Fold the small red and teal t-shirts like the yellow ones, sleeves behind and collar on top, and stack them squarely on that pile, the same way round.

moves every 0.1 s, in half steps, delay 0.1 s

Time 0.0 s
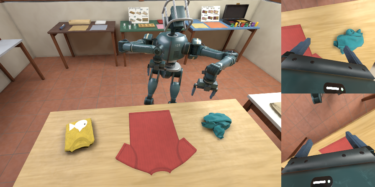C545 R530655457500600501597500476110e466611494 L605658406500600499597500476110e658614459

hold
B502499501
B508495505
B517489510
B526484515
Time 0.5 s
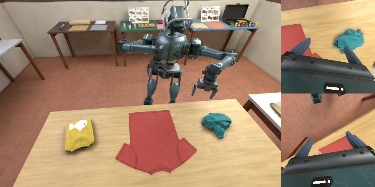C545 R529655454500600501597500478110e464611490 L604658404499600499597500478110e656614457

B534480520
B541476524
B546472527
B551470529
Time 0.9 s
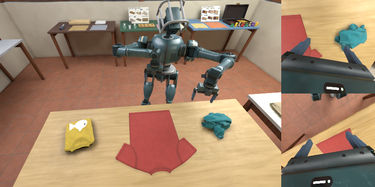C545 R522655436500600501599500485110e455611468 L600658392500600499599500484110e649614449

B555468532
B557467533
B558466534
B558466534
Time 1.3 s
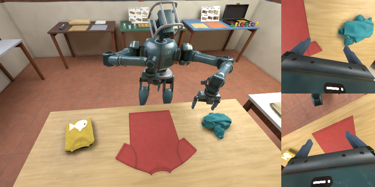C545 R514655411500600501600500495110e444611436 L597658375500600499600500494110e639614436

B556467533
B553469531
B549472529
B544475526
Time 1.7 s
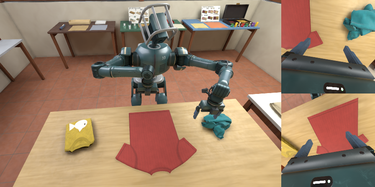C545 R509655386500600501600500504110e438611404 L595658358500600499600500504110e631614423

B537478522
B530481518
B523486513
B514491508
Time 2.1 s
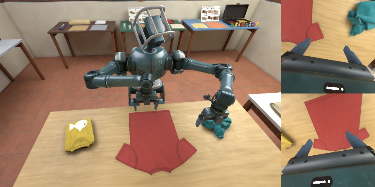C545 R508655372500600501600500510110e435611388 L595658349500600499600500510110e628614417

B506496504
hold
hold
hold
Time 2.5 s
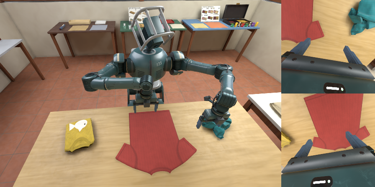C545 R508655369500600501599500511110e435611383 L595658347500600499599500511110e627614415

hold
R529518521500500500493 L495514497500500500494
R558536543500500500486 L491530496500500500488
R568544549 L492538495
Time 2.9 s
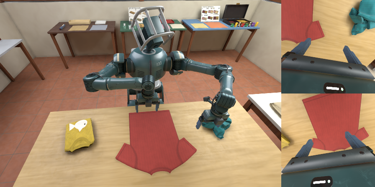C545 R514659374500600501599500511098e440612381 L594662346500600499599500510099e627615414

R565544547500500500491 L492536495500500500494
R560542547 L489534495
R559540546498498499493 L489534495500500500494
R555540543 L489536495
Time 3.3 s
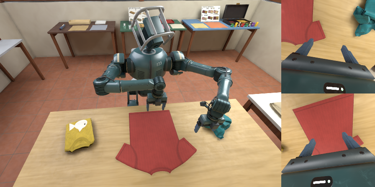C545 R527668384500600500599500511081e453615378 L592669345500600499599500511087e626619412

R550540540500500500493 L489536495500500500494
R547540538 L491534496
R546538535501500498493 L490534493500498500494
R540538534 L490536493
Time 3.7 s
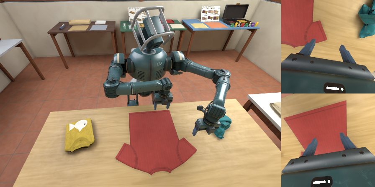C545 R538677392500600501599500511067e465618378 L589677344500600500599500511075e625622411

R535538530498500499493 L490534493500500500495
R532536528 L491534496
R527536528500500500496 L491534496500500500494
R524536525e530510505 L489534495
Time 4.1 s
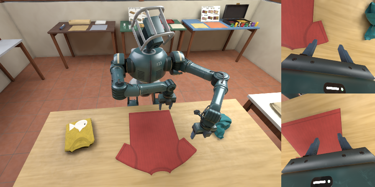C545 R545685399500600500599500511056e474622379 L587685343500600500599500511064e623625409

R521536523500498500496 L489534495500500500494
R520534520 L490534493
R519534522500500500496 L492536495500500500494
R518534519 L489534495
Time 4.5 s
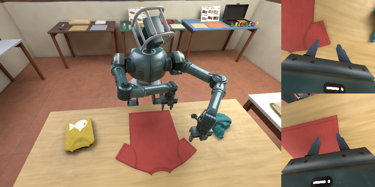C545 R550693404499600500599501512048e480625380 L585692342500600500599500511052e621629407

R517534518501500498496 L489534495500500500494
R512534518 L489534495
R510534514498500499496 L489536495500500500495
R508532513 L492534495
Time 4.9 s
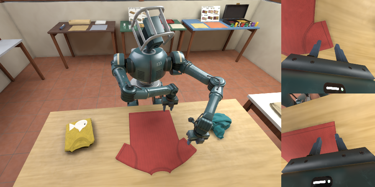C545 R553701408500600500599500512040e484630381 L582700341500600500599500511041e619632405

R505528511500500500500 L492532495e490510493
R503518507 L494520498e493504496
R499506502 Le498496499
hold
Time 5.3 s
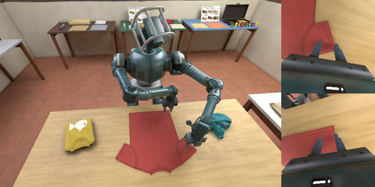C545 R553704409500600500599500512040e486632382 L581705340500600500599500511041e617633404

hold
R497508498 L494508494
R494516498 L491516492
R493518500 L490518493
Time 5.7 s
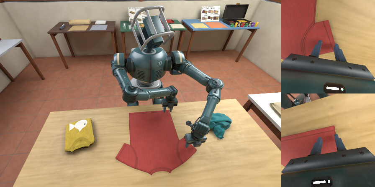C545 R553706409500600500599500512040e485632382 L580706339500600500599500511041e616634403

R494514501 L493516496
R497514501 L497514498
R498512499 L500512500
R501510498 L500510500
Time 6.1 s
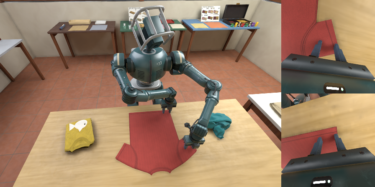C545 R552709409500600500599500512040e485634382 L579709338500600500599500511041e614636402

R501510498 L500510500
R500510500 L500514500
R500508500 L500516500
hold
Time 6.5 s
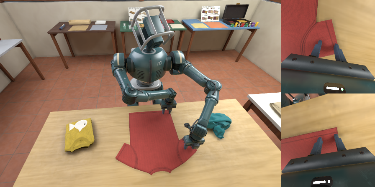C545 R552711409500600500599500512040e485635382 L579710338500600500599500511041e614636402

hold
L502512501
R500506500500500500496 L500510500500500500495
R498506499
R496506499 L497508501
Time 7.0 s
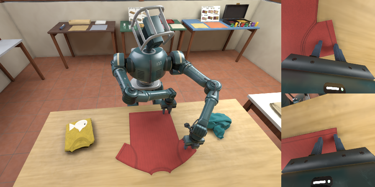C545 R552711409500600499599500512036e485635382 L579709338500600499599500511036e614636402

hold
hold
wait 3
R496506499502500501495 L497508501502500501496
R494506498502500501490 L496508499502500501490
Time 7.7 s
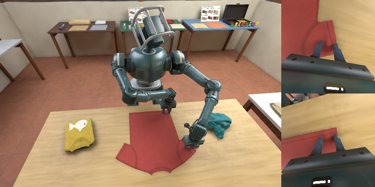C545 R552711409500600500599500512036e485635382 L579709338500600499599500511036e614636402

R494506498 L493508500
R496506499500500500496 L494510501500500500495
R494506498
R494506498500500500496 L494508501502500501496
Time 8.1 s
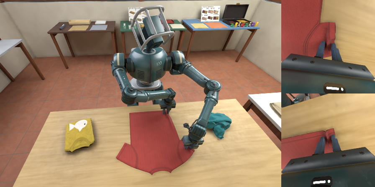C545 R551711409500600500599500512022e484635381 L578709338500600499599500512022e614636402

R494506498
R494506498500500500495 L494510501500500500495
R492506497 L494508501
R494506498500500500496 L494508501503500499496
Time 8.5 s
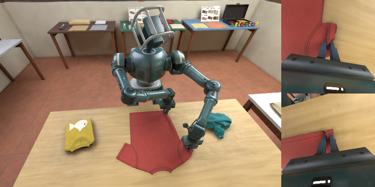C545 R550711409500600500599500512014e483634381 L577709338500600499599500512014e613636401

R494506498 L494510501
R494506498500500500497 L496510499502500501497
R492506497 L494508501
R494506498 L494508501
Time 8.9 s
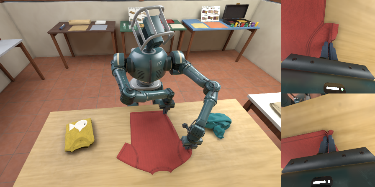C545 R549711409500600499599500512005e482634381 L576709338500600500599500512004e612636401

R494506498 L493510500
R494506498 L493510500
R494506498
hold
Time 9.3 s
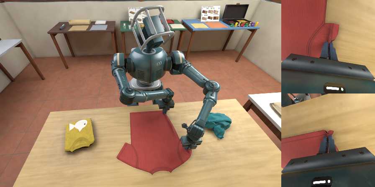C545 R548711409500600499599500512005e482634381 L575709338500600500599500512004e612636400

hold
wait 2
R498500499501500498500 L497494501499500497500
R498494499502500494500 L498480499499500494500
R498492499501500491500 L497470498498502492500
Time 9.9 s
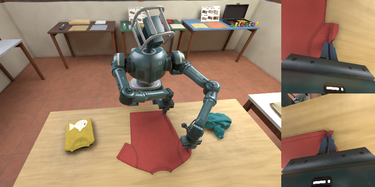C545 R548710408502600500599498512005e480634380 L575708338502600500599498512004e612635400

R497492501502500489500 L493468500498502492500
R497490501502500489500 L487468498497500491500
R496490499500500488500 L483466496498500489500
R496490499502500487500 L478464497499500487500
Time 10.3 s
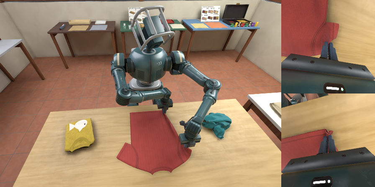C545 R547708408511599501599489512005e475634379 L572700337510600498599491511004e609631399

R494490498502500487500 L471464497497500486500
R491490499502500487500 L463466495497500486500
R489490498503500485500 L457468496499500487500
R488492497503500485500 L451472494497500486500
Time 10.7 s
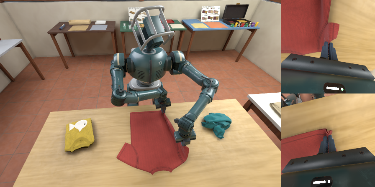C545 R546706408520598502597480512005e469634378 L566694337519598496598482512004e604627396

R487494498503500485500 L447476494497500486500
R487494498503500485500 L444482494497500486500
R485494497501500484500 L442488493495500485500
R485496497501500484500 L439494494495500485500
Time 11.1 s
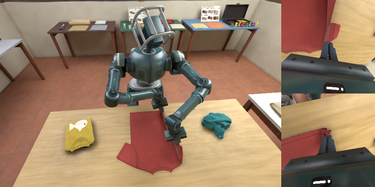C545 R542704408533594504594467511005e457635377 L552688335530595494595471513004e588624391

R484498499504500483500 L439500494497500486500
R487500498504500483500 L442508493497500486500
R487502498501500484500 L447514494497500486500
R487504498500500486500 L450520496497500486500
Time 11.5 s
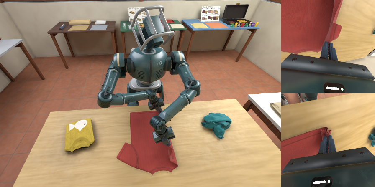C545 R539704407544589505589455510005e446639378 L540690334540591492591461514004e571626389

R489504498502500487500 L454526496497502486500
R492506497503500485500 L462528496497502486500
R491508499503500485500 L469530496496500488500
R493508500502500487500 L473530497496500488500
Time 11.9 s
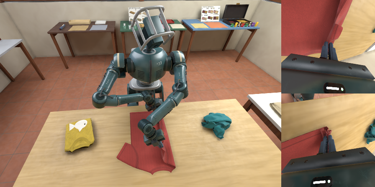C545 R537705407553585506584447510005e440642380 L532695333549587490587453514004e559630390

R494508501500500488500 L479532498496500488500
R496508499502500489500 L487532498497500491500
R498508499501500491500 L489530498498502492500
R498506499500500493500 L486524500497504493500e473546516
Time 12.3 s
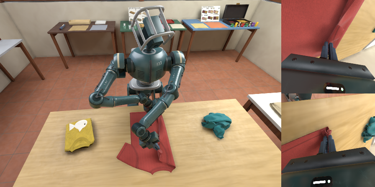C545 R536707407561579507579439509005e432646383 L528703333556582488583446515004e545639394

R500506500500500493500 L492520502496504495500e490560512
R500504500502500494500 L508516503498498496500e499550509
L512508500e501524503
Le498506499
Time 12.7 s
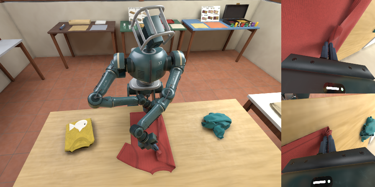C545 R536708407564577508576436509005e430648384 L527706333558580487581444516004e544648396

hold
hold
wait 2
L500500500501500498500
hold
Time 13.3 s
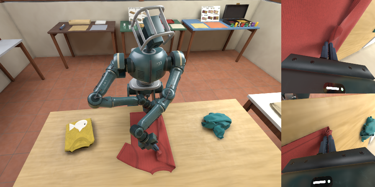C545 R536708407564577507576436509005e430648384 L527706333559580487581443516004e544648396

L500500500500500500500
hold
hold
hold
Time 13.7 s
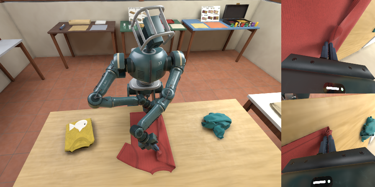C545 R536708407564577508576436509005e430648384 L527706333559580487581443516004e543648397

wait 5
R500498500500500500505 L498498499501500503505
R500496500500500500511 L497496498501500506512
R500494500 L497496498500500507500
R498496499 L497498498497502508500
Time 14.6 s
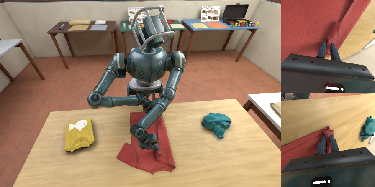C545 R536707407564577508576436509016e430648384 L527705333557581487582445515016e544648396

R491498499499500504500 L491500499497502512500
R484500499499500509504 L482502498495502518503
R475500498498500511500 L471502497493504522500
R466500494497500512500 L460504495493504522500
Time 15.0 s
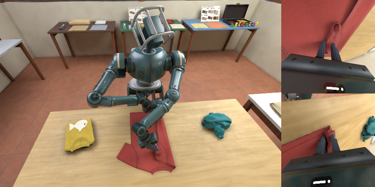C545 R532707407560580507579440509020e429645384 L523705332545588483589457515019e552649394

R458500494498500513500 L454504494493502522500
R454500496500500512500 L453502495495504523503
R456500495500500512500 L459502497495504523500
R458500494500500512505e482470505 L467500495493504522503
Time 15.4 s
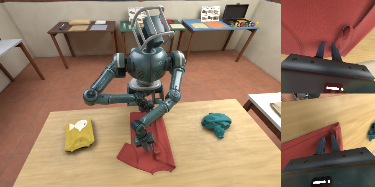C545 R523707406552585506585447510020e424640385 L513706331529593478595474515022e553649394

R462494492499500516500e491462499 L475494498493502517500
R465482491497500522507 L484486499495502511500
R467468488496500524500 L486472500496502509500
R469458485497500522503 L486462503495502511505
